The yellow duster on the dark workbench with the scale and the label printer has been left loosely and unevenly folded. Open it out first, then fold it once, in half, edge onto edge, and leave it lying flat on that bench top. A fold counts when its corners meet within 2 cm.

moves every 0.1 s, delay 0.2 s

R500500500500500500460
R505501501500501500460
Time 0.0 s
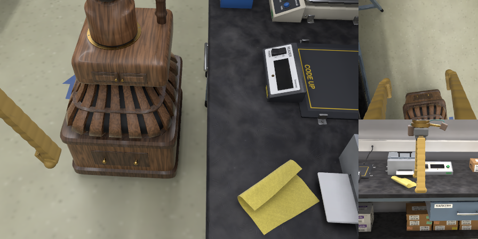C552 R427640338500600500400500506140

R513502502500503500460
R525504504500505500500
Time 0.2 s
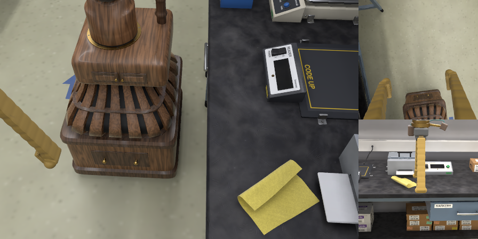C552 R427640338500600500400500506140

R536506507500507500460
R544507508500509500460
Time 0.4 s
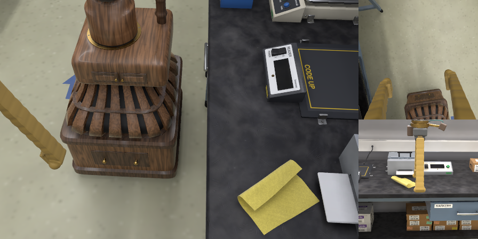C552 R429640338500600500400500508136

R550509508500510499460
R553510508500511499460
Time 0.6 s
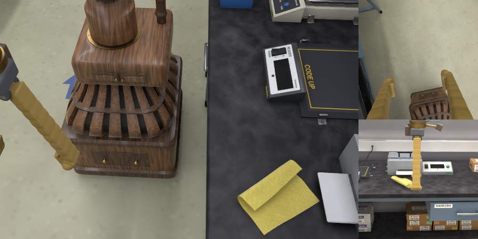C552 R439642340499600500401499515116

R553509509500511499460
R553509508500511499460
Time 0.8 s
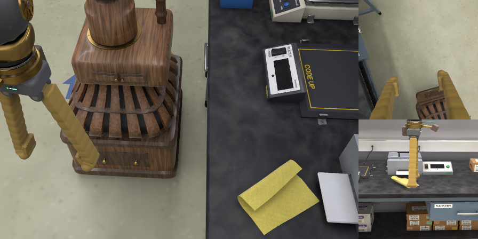C552 R447644341499600500402499520102

R553508506500510499460
R553508504500510498460
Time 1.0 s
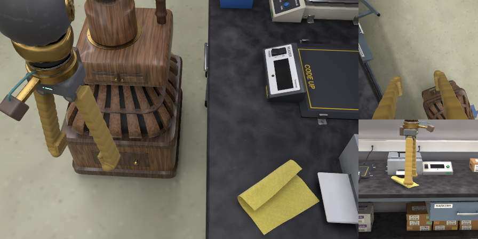C552 R462646344499600500405499531080

R552508502500511498460
R552508500500511498462
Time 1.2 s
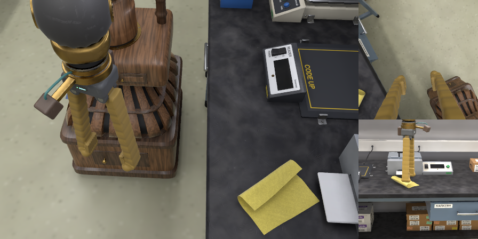C552 R473648345498600500407499538062

R553507499500511499500
R554506497500511499500
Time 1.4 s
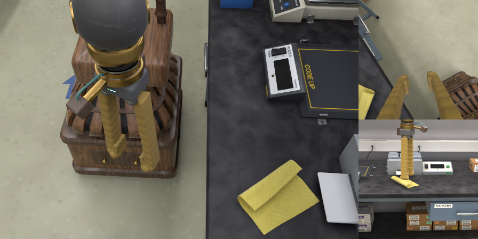C552 R484650345499600500411499546044

R554506495500511498500
R553506494500510498500
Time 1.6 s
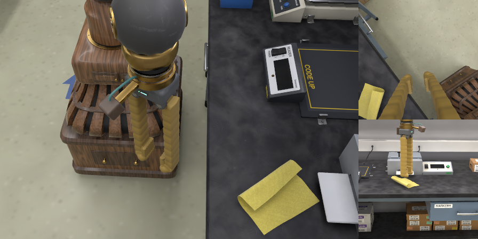C552 R496651345498600500415499553026

R553506494500510499500
R554506493500511499500
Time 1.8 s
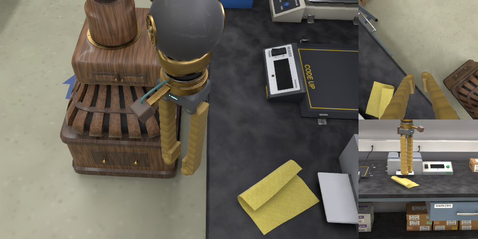C552 R505652344499600500418499558019

R553506493500511498500
R553506493500511498500
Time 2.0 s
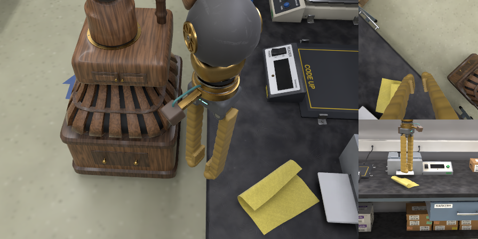C552 R519654342498600500424499565019

R553506493499511499500
R551509493499510499500
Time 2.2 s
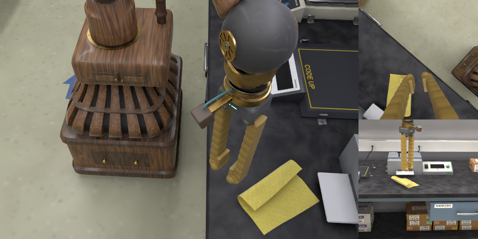C552 R528655341499600500429499570019

R546514494500510498500
R539520495500509498500
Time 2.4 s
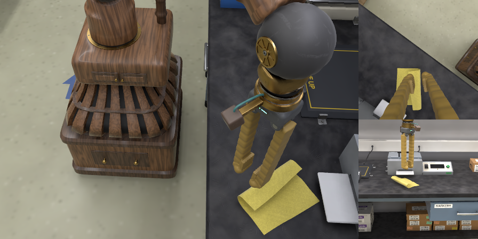C552 R542657339499600500436499577019

R534524496500508499500
R527522496499507499500
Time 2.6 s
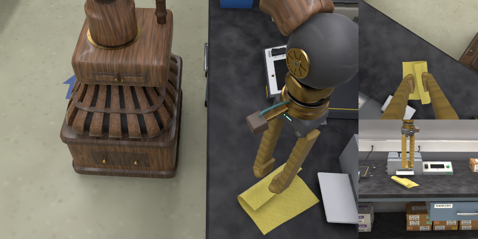C552 R552660338499600500442499582019

R519517497499505499500
R510509499500503499500
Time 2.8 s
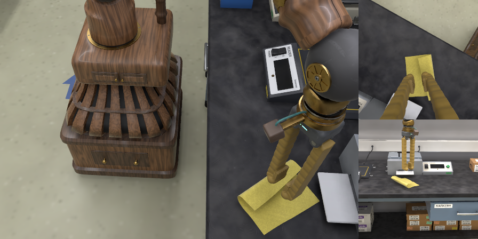C552 R559666337499600501447499585019

R504504500
hold
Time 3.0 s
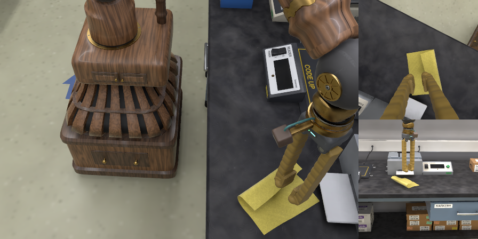C552 R562669337499600500450500586019

hold
hold
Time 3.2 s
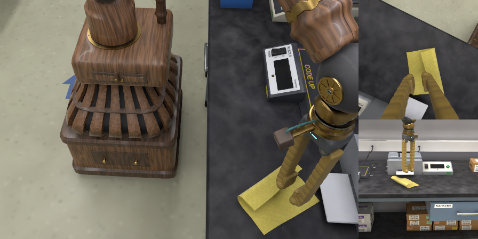C552 R563669337499600500450499587019

hold
R500506499501500501500
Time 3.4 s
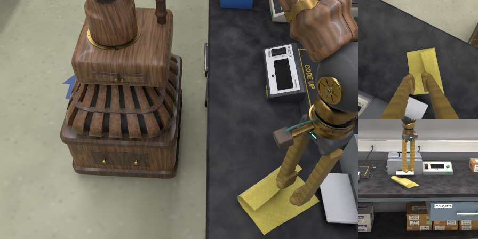C552 R563669337500600500450500587019

R501514499503500502500
R503522499506501503500
R504525499507501504500
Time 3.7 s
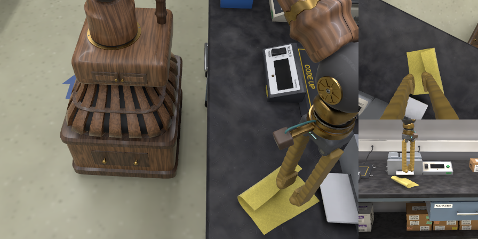C552 R563670336499600501450499587019

R503526499507500504500
R503522498506500503500
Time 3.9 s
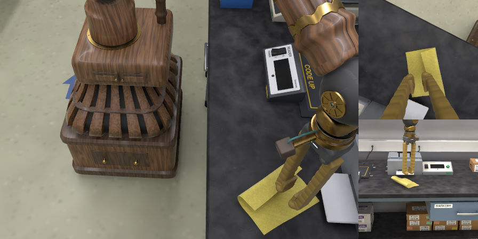C552 R563673336498600503450496587019

R502516499504500502500
R501511500502500501500
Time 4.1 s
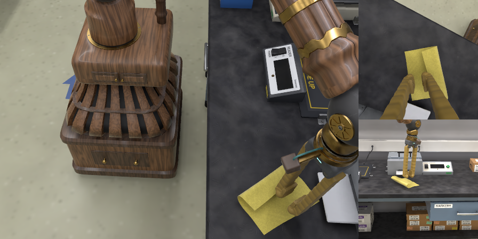C552 R564680336494599510451488586019

R500508500
R500507500
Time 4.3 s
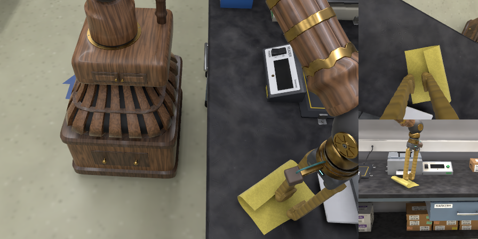C552 R564684336492599514451484586019

R500504500
hold
